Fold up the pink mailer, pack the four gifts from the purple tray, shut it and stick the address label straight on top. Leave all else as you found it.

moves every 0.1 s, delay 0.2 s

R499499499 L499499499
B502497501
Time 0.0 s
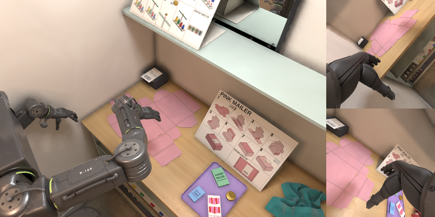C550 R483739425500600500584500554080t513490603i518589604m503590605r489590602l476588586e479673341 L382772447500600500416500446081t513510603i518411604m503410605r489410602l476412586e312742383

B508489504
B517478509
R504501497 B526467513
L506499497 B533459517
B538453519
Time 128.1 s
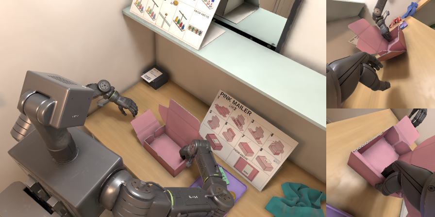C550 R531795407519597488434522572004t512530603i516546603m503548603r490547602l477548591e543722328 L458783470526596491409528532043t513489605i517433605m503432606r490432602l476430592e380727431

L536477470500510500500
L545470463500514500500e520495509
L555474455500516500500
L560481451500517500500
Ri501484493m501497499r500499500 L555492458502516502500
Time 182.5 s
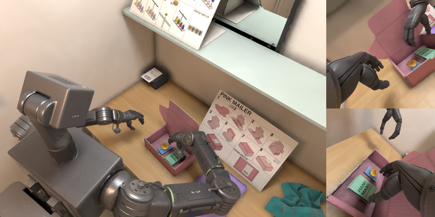C550 R518776415497600500442499581067t513499605i518579606m503580605r489580602l477580590e548713329 L471769443530595504421527444036t512485605i518437605m503436605r490436602l477434591e365735414

R511484471499533513500
R513485466500538515500
R515489460503544518500
R517491455505549519500
R517495452509552520500
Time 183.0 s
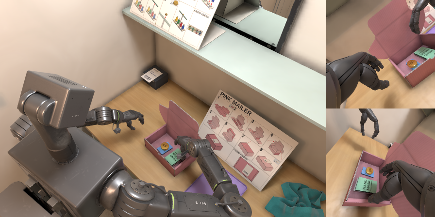C550 R522770405481598505483492598067t513499605i518579606m503580605r489580602l477580590e552710310 L471769442530595504421527444036t512485605i518437605m503436605r490436602l477434591e365735414

R516496451512552518500
R512497461511541514500
hold
R502500491503510503500
R500501499
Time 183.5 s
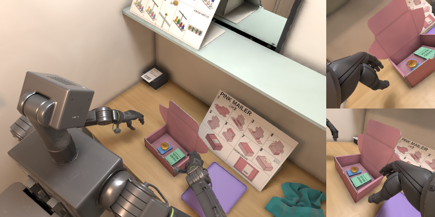C550 R528768388471589534548483586067t513499605i518579606m503580605r489580602l477580590e545711283 L471769442530595505421528445036t512485605i518437605m503436605r490436602l477434591e365735414

hold
hold
hold
hold
R499499498
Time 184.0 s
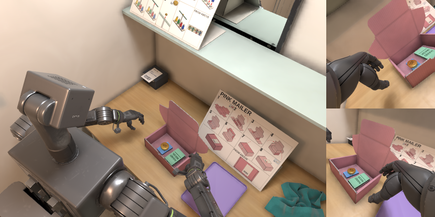C550 R528768388471589535549483585067t513499605i518579606m503580605r489580602l477580590e544712282 L471769442530595504421527444036t512485605i518437605m503436605r490436602l477434591e365735414

hold
hold
hold
R519477503501506509500m500499500r500499500l500499501 L511478522485503497500
R538455507502511518500t500506500i500494500m500493500r500494500l500494502 L522458543471505494500e526470550
R551445513503514523500t500511500i500489500m500488500r500488500l500489502 L533445559462505492500e542466557
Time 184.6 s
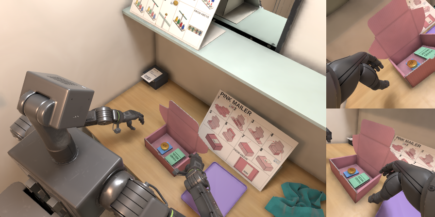C550 R529767388470589535550483585067t513499605i518579606m503580605r489580602l477580590e545711282 L472768443530595501421526444036t512485605i518437605m503436605r490436602l477434591e366735416

R551453519504514523500t500511500i500489500m500488500r500488500l500492501 L538450558462504491500
R546472524504512519500t500511500i500490500m500490500r500490500l500495500 L542464549467503491500
R539488528503510515500t500503500i500496500m500495500l499496500 L543479539472503492500
R525503529502507510500t500503500i500496500m500497500 L541496526479502494500
R512512528501504506500t500499500i500499500m500499500l500497500 L537509515485501495500
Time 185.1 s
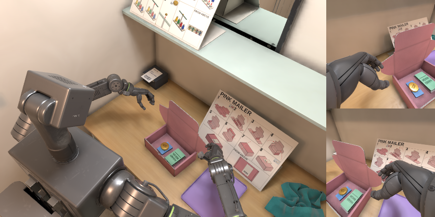C550 R550750397452574547568498573040t513512605i518565606m503565605r489565602l477568592e550701286 L490751465538578451419503442036t512485605i518437605m503436605r490436602l477434591e387725434

R499517524501502503500t500504500i500496500m500499500 L528517502
R491518519t500502500i500499500 L519520493497500499500
R486519514t500503500i500498500m500499500 L513521484
R484518510i500501500 L511521481
R488513506 L507515485
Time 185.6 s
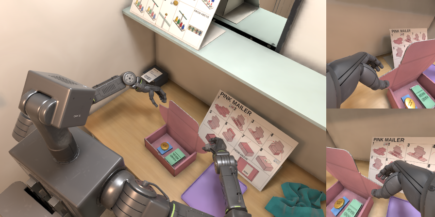C550 R549758407450572549570500571036t513514605i518563606m503563605r489565602l477566592e550709295 L500758464540572443418500443036t512485605i518437605m503436605r490436602l477434591e402726433

R493507503 L504508492
hold
hold
hold
hold
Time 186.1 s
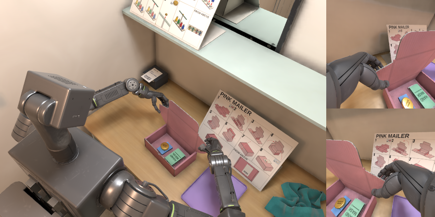C550 R547760408450572549570500571035t513515605i518564606m503563605r489565602l477566592e548713296 L502761462540572443418500442036t512485605i518437605m503436605r490436602l477434591e403728431

hold
hold
hold
L499498500
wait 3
Rt500503500i500496500m500497500r500497500l500497500 Lt501496500i499503500m500503500r500502500l500504500
Rt500505500i500494500m500495500r500495500l500495500 Lt501494500i499505500m500505500r500505500l500506500
Rt500505500i500494500m500495500r500495500 Li500505500l500506500
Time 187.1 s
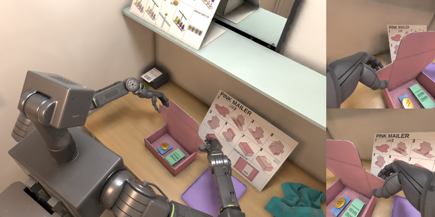C550 R547760408450572549570500571035t513515605i518563606m503563605r489564602l477566592e548713296 L502760462540572443418500442035t512484605i518437605m503437605r490436602l477435591e403728432

Rt499505500i500494500m500495500r500494500l500495500 Lt500495500i500505500m500505500r500504500l500506500
Rt499505500i500494500m500495500r500494500l500495500 Lt500495500i500505500m500505500r500504500l500505500
Rt500505500i500494500m500495500r500494500l500495500 Lt500495500i500505500m500505500r500504500l500505500
Rt500505500i500493500m500495500r500494500l500495500 Lt500496500i500505500m500505500r500504500l500505500
Rt500505500i500493500m500495500r500494500l500495500 Lt500495500i500505500m500505500r500504500l500505500
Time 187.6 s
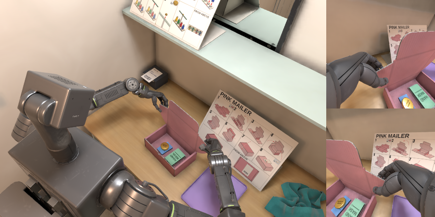C550 R547760408450572549570500571018t512523605i518553606m503555605r489555602l477558592e548713296 L502760462540572443418500442019t513476605i517445605m503445605r490443602l477444591e403728431

Rt500505500i500493500m500495500r500494500l500495500 Lt500495500i500505500m500505500r500504500l500504500
Rt500506500i500493500m500495500r500494500l500495500 Lt500495500i500506500m500505500r500504500l500504500
Rt500506500i500494499m500495500r500494500l500495500 Lt500495500i500506500m500505500r500504500l500504500
Rt500506500i500498499m500495500r500494500l500495500 Lt500495500i500506500m500505500r500504500l500504500
Rt500506500m500495500l500495500 Lt500495500i500506500m500505500r500504500l500505500
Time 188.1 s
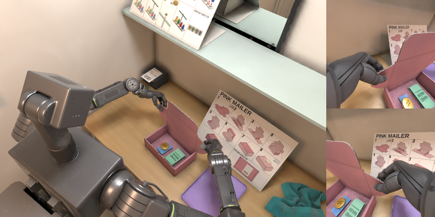C550 R547760408450572549570500571002t513531605i518545606m503547605r489546603l477549592e548713296 L502760462540572443418500442003t513469605i518454606m503453605r490450602l477451592e403728431

Rt500505498i499495498m500499499r500494500l500492500 Lt500498499i500503499m500501499r500506500l500506500
Rt501511495i499491497m500499498r501497499 Lt500492497i500505498m501501499r500508500l500505500
Rt502518492i499487496m500497498r501496498 Lt501485493i499507496m501502498r500507500
R498500499500502500500t502519492i499489496r501495498 L498500498500498500500t502480491i499508496m501503498
R493500496499511500500m500497499r501497498l500499500 L494500495500488500500t502481492r500503499
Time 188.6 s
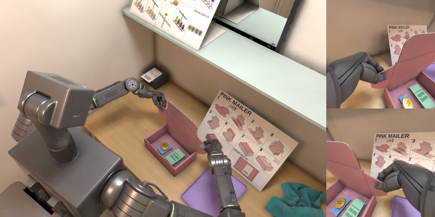C550 R547760408450572549570500571000t513532605i518543606m503544604r489542603l477541592e548713296 L502760462540572443418500442000t513468605i518456606m504455605r490457602l477458592e403728432

R487500494499522500500 L489500491500476500500i499511496m500504499r501504498l500502500
R483499492500532499500r501497499 L486500485500466500500
R482499493501537499500m500499499r500498499e461550496 L485500481500462499500l501501500
R482499495501538499500 L487500479500460499500l501501500
R481499498501538500500t503520492i499493497r501495498 L489499479500459499500
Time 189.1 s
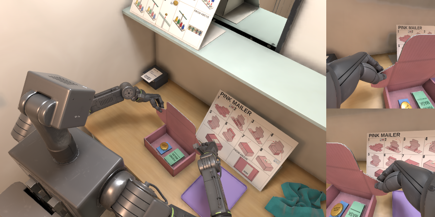C550 R544761406466573560588501548000t512531605i518541605m503543604r489543603l477540592e540725293 L499761459555573459441499420000t513467604i517456606m504456605r490457603l476459592e392733427

R480499500501538500500 L492499478500458499500
R479499502501537500500 L493499477500458499500
R479498504501531500500e448541536 L495499477500463499500
R479498505501525500500e439538534 L496499478500469499500e525521455
R480498507500520500500e427535533 L499499480500475499500t501483493m500504498r500501500e521512470
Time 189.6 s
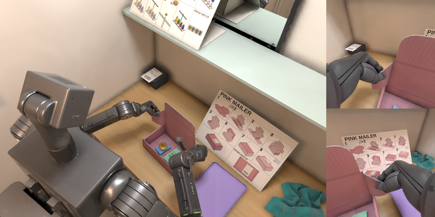C550 R538760406501572569600500498000t512532605i518542605m503544604r489542603l477540592e521744301 L495761452569572495493500400000t513466604i516454606m504456605r490459602l477459592e394748405

R481500506500517499500t503519492i498490496m501498499e421529530 L501500481500479499500e518507477
R478505501502513498500e428520516 L497504478502484497500
R474510493504509496500e445511499 L491508474504489496500
R474512488506505494500 L488512472505494494500
R476515487507502494500 L487515474506497494500t500485494i500515494l500501500
